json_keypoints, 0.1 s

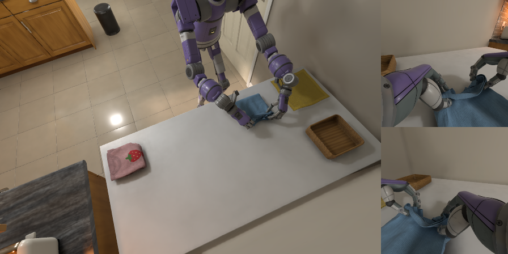R 684 -71 845, 3 58 -81, 99 7 8, 21, tips 15 28 124, 21 65 125, 4 65 126, -13 65 122. L 698 50 843, -8 -59 -80, -97 24 -9, 22, tips 15 -28 124, 22 -65 125, 4 -65 125, -12 -65 122. Base. Camera 1088 -532 1833, -46 11 -88, 39 92 -9
{"right": {"points": [681.3, -140.8, 942.9, 663.8, -72.7, 843.5, 705.0, -69.8, 846.9], "thumb": [15.3, 28.5, 124.4], "index": [21.0, 64.8, 125.4], "middle": [3.9, 65.0, 125.6], "ring": [-12.5, 65.4, 121.6]}, "left": {"points": [707.2, 121.4, 938.9, 677.8, 55.3, 840.9, 718.4, 45.2, 844.6], "thumb": [15.5, -28.1, 124.5], "index": [21.5, -65.0, 125.4], "middle": [4.0, -65.3, 125.3], "ring": [-12.2, -65.2, 121.6]}, "base": [0.0, 0.0, 0.000]}

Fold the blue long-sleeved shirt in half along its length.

{"right": {"points": [680.6, -140.7, 943.9, 667.5, -73.3, 842.4, 716.2, -69.8, 850.5], "thumb": [15.3, 24.7, 124.5], "index": [20.9, 68.6, 125.4], "middle": [4.0, 67.5, 125.6], "ring": [-12.5, 69.0, 121.6]}, "left": {"points": [706.2, 120.5, 940.2, 682.1, 54.0, 840.2, 728.9, 42.3, 848.7], "thumb": [15.4, -25.3, 124.5], "index": [21.0, -68.6, 125.4], "middle": [4.0, -68.9, 125.3], "ring": [-12.2, -69.3, 121.6]}, "base": [0.2, -0.1, 0.000]}
